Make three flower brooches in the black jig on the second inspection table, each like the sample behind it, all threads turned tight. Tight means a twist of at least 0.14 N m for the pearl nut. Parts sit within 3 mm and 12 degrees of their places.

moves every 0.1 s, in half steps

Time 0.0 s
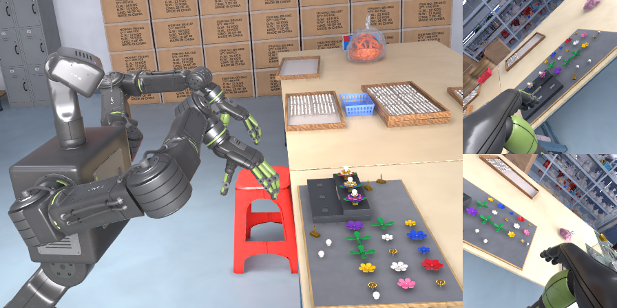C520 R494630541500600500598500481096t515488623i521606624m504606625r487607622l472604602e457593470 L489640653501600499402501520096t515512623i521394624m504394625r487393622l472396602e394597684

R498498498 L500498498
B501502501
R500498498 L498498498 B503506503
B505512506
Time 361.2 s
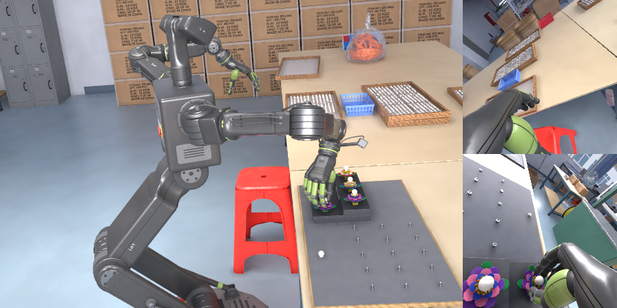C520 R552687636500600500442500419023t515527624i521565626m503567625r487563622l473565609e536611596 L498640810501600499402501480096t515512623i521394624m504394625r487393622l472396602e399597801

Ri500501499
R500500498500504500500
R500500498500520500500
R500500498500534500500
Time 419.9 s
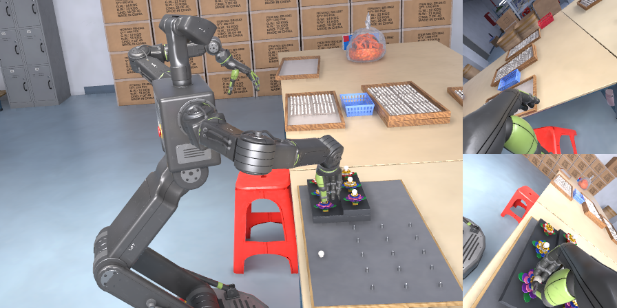C520 R551684636500600500512500599007t515538623i521560625m504559625r488555622l473557610e500616560 L498639810501600499402501480096t515512623i521394624m504394625r487393622l472396602e399597801

R502500498500456500500
R502500498500416500500
R502500500500396500500
R502500500500392502500t498514495m500495498
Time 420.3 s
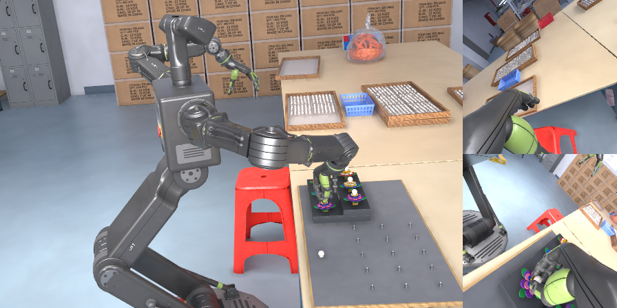C520 R551685635501600500460500592005t519538624i522558625m504557625r488555622l473557610e511616567 L498639810501600499402501480096t515512623i521394624m504394625r487393622l472396602e398597801

R502498500500394502500t496516494i499490496m500495498
R502498500500392500500t494517493i499488495e573492570
R502498498498392500500t492515494m501498499
R502498498498402500500t490512495i499486495
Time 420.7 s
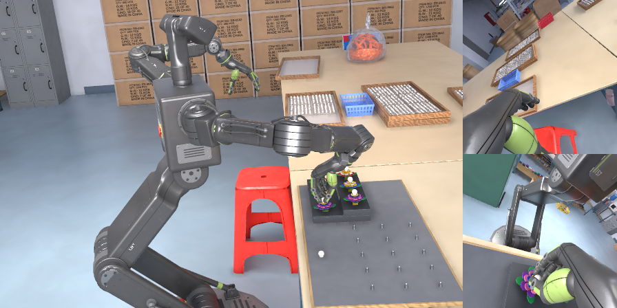C520 R552685636500600501406500535000t523542622i522560625m504554623r488555622l473557610e526615581 L498640810501600499402501480096t515512623i521394624m504394625r487393622l472396602e399597801

R500498500498464500500t488509496m501500500
R500498498498526498500t494505498i499489496m500502501
R497498496500532500500t495502500i499496499m500501501
Rt500499500i500501500m500502500r500501500l500501500
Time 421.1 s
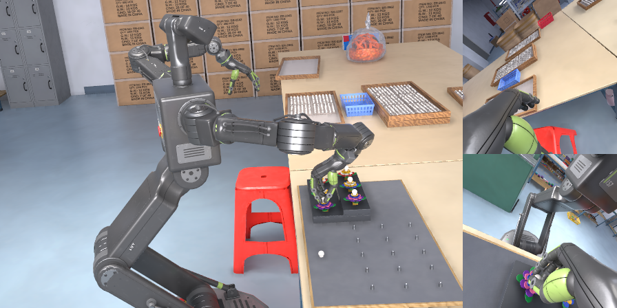C520 R551685636500600500405500530000t525542622i522560625m504552623r488555622l473557610e527615582 L498640810501600499402501480096t515512623i521394624m504394625r487393622l472396602e399597801

Rt499497500i500504500m500504500r500504500l500504500
Rt499495500i500505500m500506501r500506500l500506500
Rt494488501i499507499m500510501r500508499l500508500
R500498498t492488501m500513502r500508500l501507500
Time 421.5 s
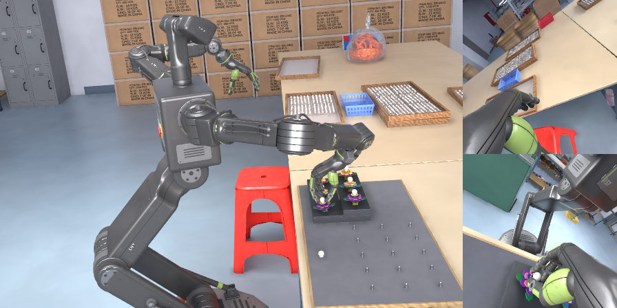C520 R551685636500600500405500531011t524536623i522568626m504557623r488560622l472562610e527615581 L498640810501600499402501480096t515512623i521394624m504394625r487393622l472396602e398597801

Rt493491501i498503499m500514502r500507500l500507500
Rt495496501i499498500m500505502
Rm500500501
Ri500497500m500497500
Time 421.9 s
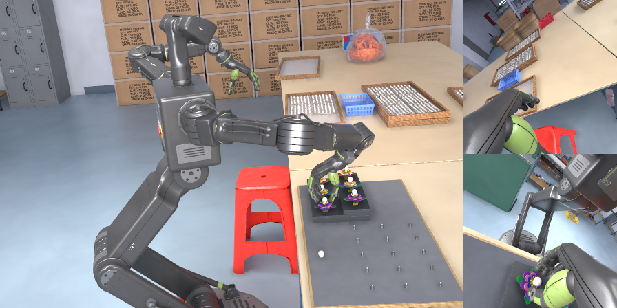C520 R551684636500600500405500531026t516527624i521568625m504568625r488567622l473569610e527615581 L498640810501600499402501480096t515512623i521394624m504394625r487393622l472396602e398597801

Rt499500500
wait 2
R502500500
Rt500505500i500495500m500494500r500494500l500494500
Rt500502500i500497500m501500500r500495500l500495500
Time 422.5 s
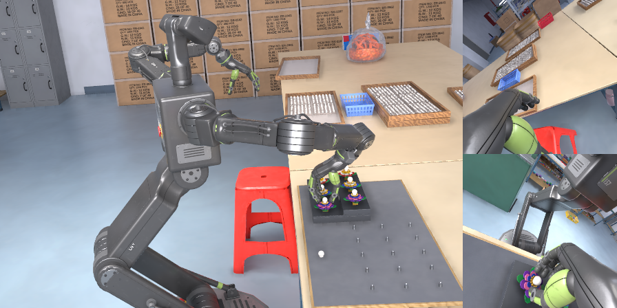C520 R552685636500600500405500531022t515528624i521566625m504565625r487566622l472568610e527615582 L498640810501600499402501480096t515512623i521394624m504394625r487393622l472396602e399597801

R500500500t500509498i500497499m500498499r500495500l500495500
Rt500504500i500496500m500495500r500495500l500494500
Ri500497501m500496501r500495500
Rm500496501
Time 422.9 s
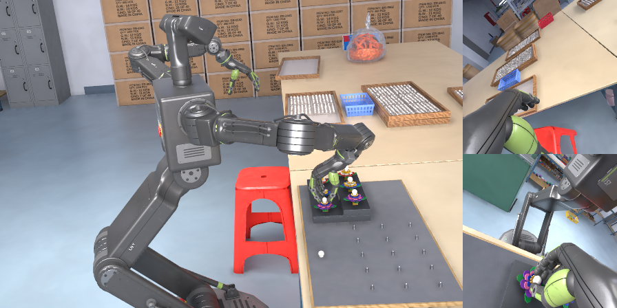C520 R552685636500600500405500531012t515534624i521561625m504561625r487559622l472560610e527615582 L498640810501600499402501480096t515512623i521394624m504394625r487393622l472396602e399597801

Rt500503500i500495500m500496500
Rt500506499i500496499m500497499r500497500l500497500
Rt501514495i500492497m500496498
Rt502519492i500491496m500496497
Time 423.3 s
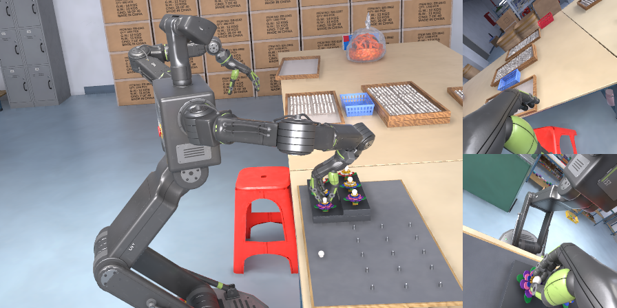C520 R552685636500600500405500531008t515536624i521559625m504558625r487556622l472557610e527615582 L498640810501600499402501480096t515512623i521394624m504394625r487393622l472396602e399597801

Rt502517493
Rt502518494i499488496m501493498r500498500l500499500
R500498498500492498500t501517494i499486495m501492497
R500498498500456498500
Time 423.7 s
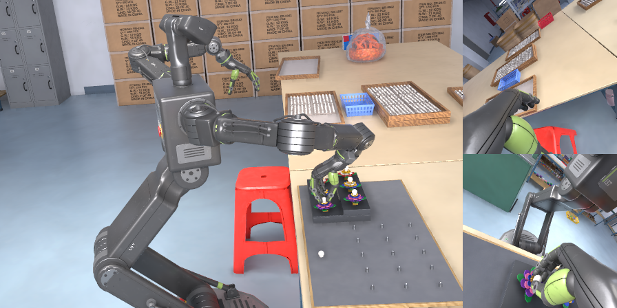C520 R552685636500600500404500529006t516538623i521560625m504558625r487554622l472556610e527615582 L498640810501600499402501480096t515512623i521394624m504394625r487393622l472396602e399597801

R500498500500416500500t501518493e533488548
R502500502500396502500t501517493i499487495m500494497
R502498500498394500500t498516493m500496498
R502498500498394500500t495515494m500498500
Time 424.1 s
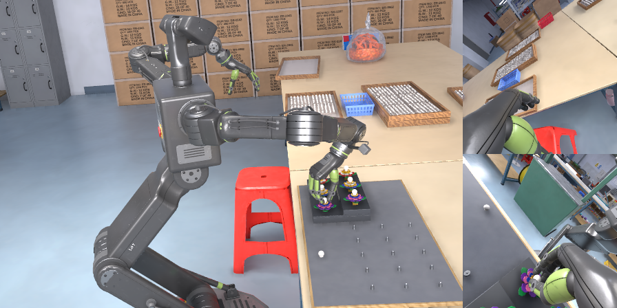C520 R552685636500600500409500459003t521539623i522560625m504555624r488553622l472556610e534613592 L498640810501600499402501480096t515512623i521394624m504394625r487393622l472396602e399597801

R502498500500394500500t493513495e514486528
R500498500500394500500t491512495m501498499
R500498500500406500500t489512495
R500498498500464500500t488510496i499488496m501503501
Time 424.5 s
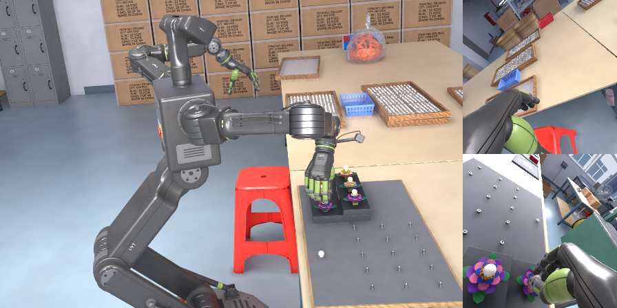C520 R552685636500600500464500407000t524542622i522560625m504552623r488553622l472556610e536611596 L498640810501600499402501480096t515512623i521394624m504394625r487393622l472396602e399597801

R500498498500526500500t491506498i499491497m500503502e500498500
R502498498500532500500t498501500i499497499m500501501
R504500497500514500500t502498500i500501500m500501500r500501500l500501500
R502500498t502495501i500502500m500503500r500504500l500504500
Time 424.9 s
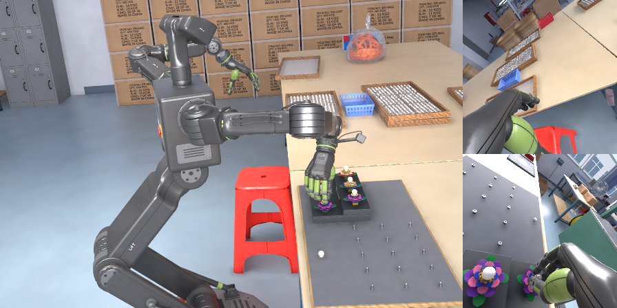C520 R552685636500600500452500412000t523542622i522562626m504552623r488553622l472556610e536610596 L498640810501600499402501480096t515512623i521394624m504394625r487393622l472396602e399597801

Rt501494500i500504499m500505500r500506500l500506500
Rt496489501i499506499m500513501r500513500l500512500
Rt494490501i499506499m500515502
Rt493492501i498504499m501515503r500507500
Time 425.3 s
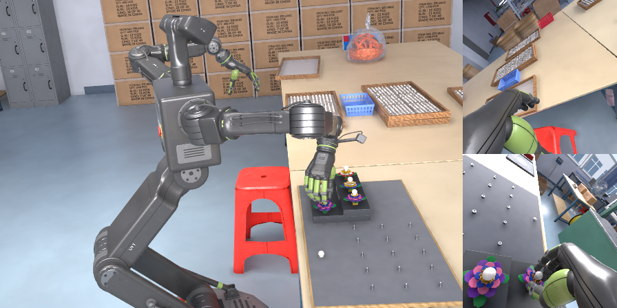C520 R552685636500600500452500412019t520532623i522571625m504561622r487565622l472567610e536610596 L498640810501600499402501480096t515512623i521394624m504394625r487393622l472396602e399597801

Rt495496501m501513504
Ri498497500
Rt498498501i499494500m501511504
Ri499492499
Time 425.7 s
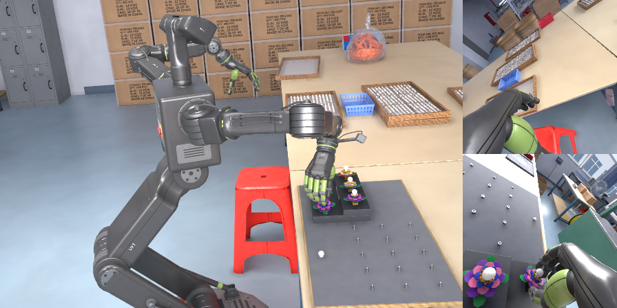C520 R552684636500600500452500413028t516527624i521576626m504566624r487567622l472569610e536610596 L498640810501600499402501480096t515512623i521394624m504394625r487393622l472396602e399597801

Rt499500500i499490499
Ri499489499
R499500496t500494500i499495499m501517503r500506500l500506500
R500496498t500494500i500499499m500511501e501490504
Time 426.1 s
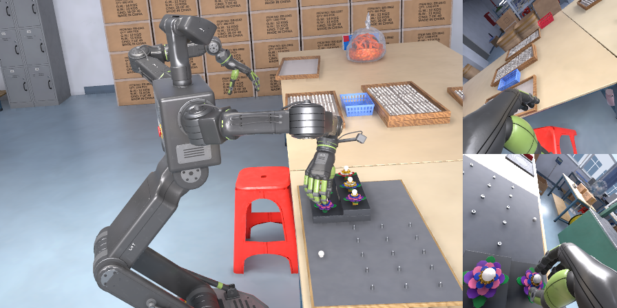C520 R552685636500600500451500413031t515526625i520568625m505576627r487568622l472570610e536610596 L498640810501600499402501480096t515512623i521394624m504394625r487393622l472396602e399597801

R500492498i501504500m499499499e501486506
Rm499493499
Ri501502501
Ri500501500m500497499
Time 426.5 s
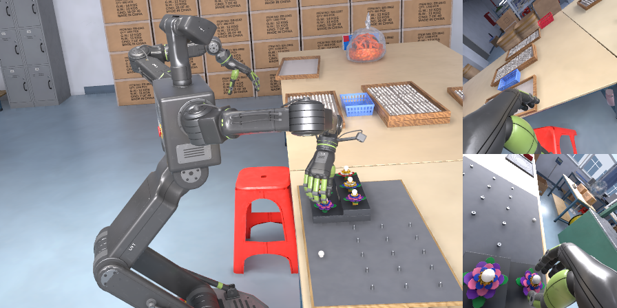C520 R552684636500600500452500413037t515521625i521572625m504574626r487573622l472575610e536609597 L498640810501600499402501480096t515512623i521394624m504394625r487393622l472396602e399597801

hold
hold
R499504496
R497506492t500507500i500495500m500494500r500494500l501495500
Rt500513500i500489500m500488500r500488500l501489500
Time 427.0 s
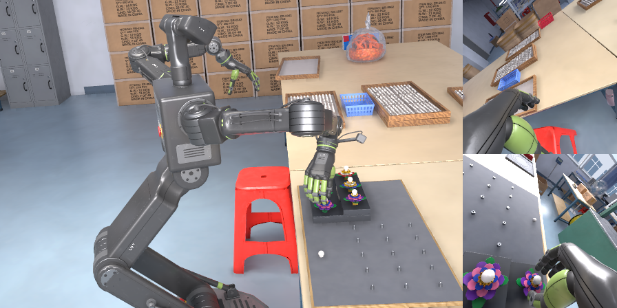C520 R552684635500600500452500413034t515522625i521571625m504572625r487572622l472574610e536609596 L498640810501600499402501480096t515512623i521394624m504394625r487393622l472396602e399597801

Rt500513500i500489500m500488500r500488500l500489500
R500500498t500502499i500499500m500499500r500495500l500494499
Rt501506498i500497499m500499499r500496500l500495499
Rt500501499i500499500m500499500l500497500
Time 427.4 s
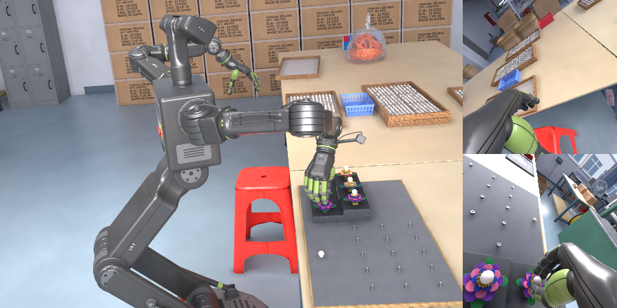C520 R552685635500600500452500413016t515532624i521563625m504564625r487561622l472563609e536609596 L498640810501600499402501480096t515512623i521394624m504394625r487393622l472396602e399597801

Rt501506499i500496500m500496500
Rr500497500l500497500
Ri500497499
R499500494
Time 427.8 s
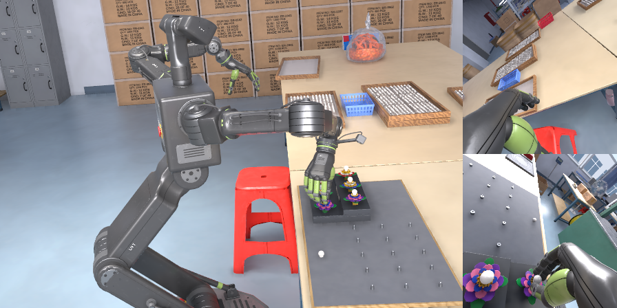C520 R552685635500600500452500413010t515535624i521562626m504560625r487557622l472559609e536609596 L498640810501600499402501480096t515512623i521394624m504394625r487393622l472396602e399597801

R498502488r500498500l500499500
Rt500504499i500497499
Rt500503500i500498500
Rt500501500i500499500r500501500
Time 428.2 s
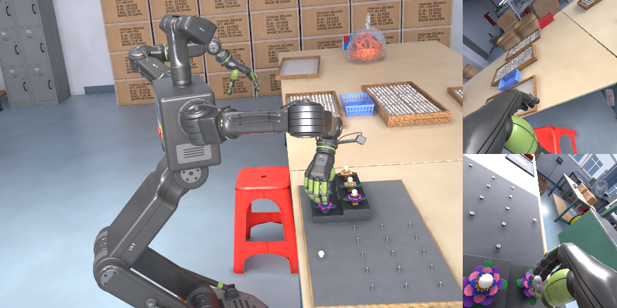C520 R552685634500600500452500412010t515535624i521561625m504560625r487555622l472558609e535609595 L498640810501600499402501480096t515512623i521394624m504394625r487393622l472396602e398597801

Rt500499500i500501500m500501500r500502500l500502500
Rt500496500i500503500m500504500r500505500l500504500
Rt500494500i500506500m500506500r500506500l500506500
Rt500491500i500506500m500507500r500511500l499511500
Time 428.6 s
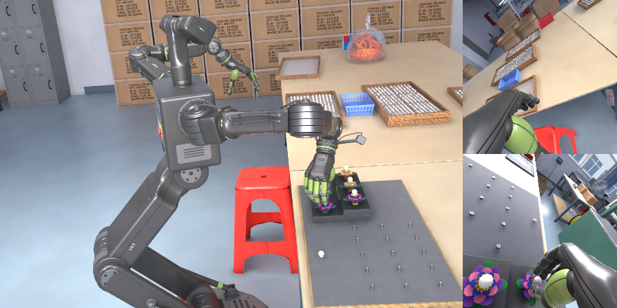C520 R552685634500600500452500412017t515532624i521564625m504563625r487560622l472562609e535609595 L498640810501600499402501480096t515512623i521394624m504394625r487393622l472396602e399597801

Rt501491500l500509500
Rt501495500m500503500
R500498500t500499500
R503498508
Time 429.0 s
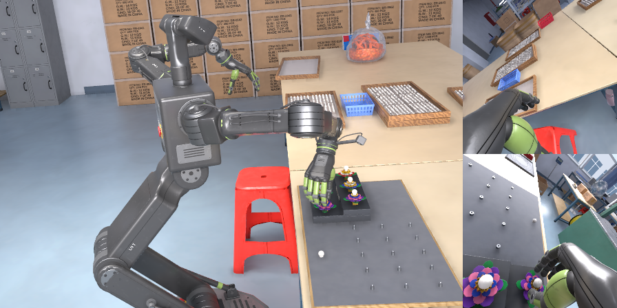C520 R552685634500600500452500413029t515524624i521568625m504568625r487569622l472570609e535609595 L498640810501600499402501480096t515512623i521394624m504394625r487393622l472396602e399597801

R504500514
hold
hold
hold
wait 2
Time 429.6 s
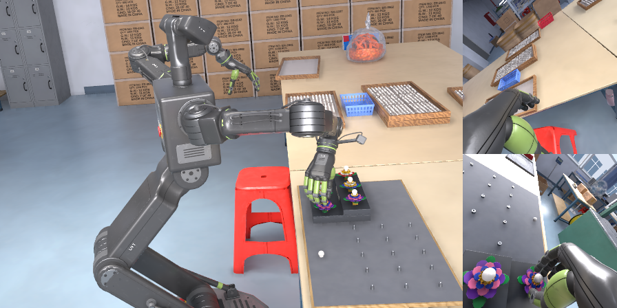C520 R552685636500600500452500413028t515525624i521568625m504568625r487569622l472571609e536609597 L498640810501600499402501480096t515512623i521394624m504394625r487393622l472396602e399597801

R499498496
R499496492t500505500i500494500m500495500r500494500l500495500
Rt500502500i500498500m500500501r500495500
Rt500505499i500497499m500499499r500495500l500495500
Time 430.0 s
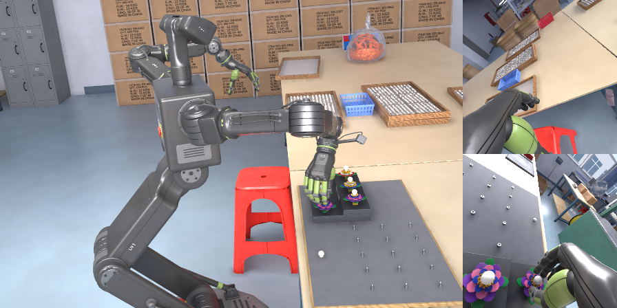C520 R552685635500600500452500413023t515528624i521565625m504567626r487564622l472566609e536609596 L498640810501600499402501480096t515512623i521394624m504394625r487393622l472396602e399597801

Rt500503500i500495500m500495500r500494500l500495500
Rt500505500i500496500m500495500l500495500
Rt500502501
Rt500503501i500496500m500495500
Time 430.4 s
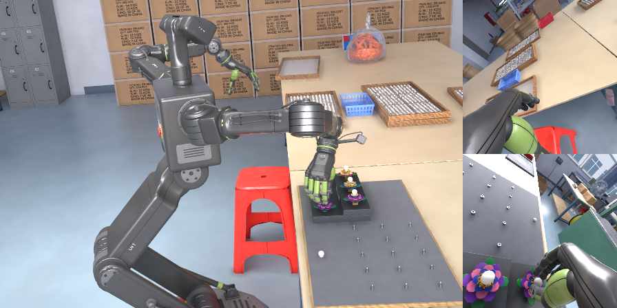C520 R552685635500600500452500413015t515532624i521561625m504562625r487559622l472561609e536609596 L498640810501600499402501480096t515512623i521394624m504394625r487393622l472396602e399597801

Rt500503500
Rt500502500i500499500m500499500
Rt500506498i500498499m500499499r500496500l501495500
hold
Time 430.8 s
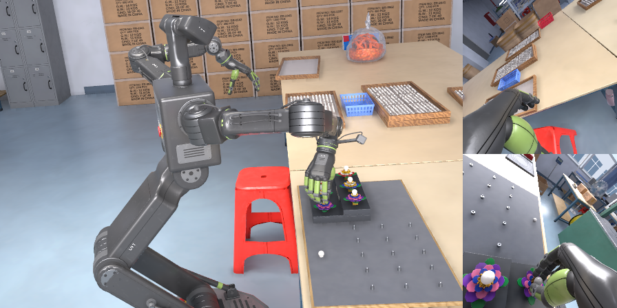C520 R552685635500600500452500413009t515534624i521558625m504560625r487557622l472558609e536609596 L498640810501600499402501480096t515512623i521394624m504394625r487393622l472396602e399597801

Rt500506498i500498499m500498499r500496500
R500500502t500504499m500497499
R503500504
R503500506
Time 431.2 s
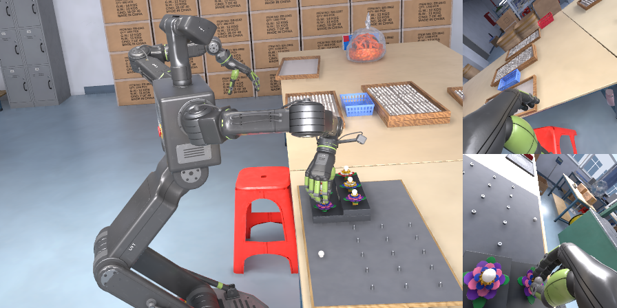C520 R552685636500600500452500413008t515535624i521557624m504560625r487554622l473556609e536609596 L498640810501600499402501480096t515512623i521394624m504394625r487393622l472396602e399597801

hold
R500498498t500503499m500498499
Rt500501500i500499500m500499500
Rt500499500i500501500m500501500r500501500l500501500
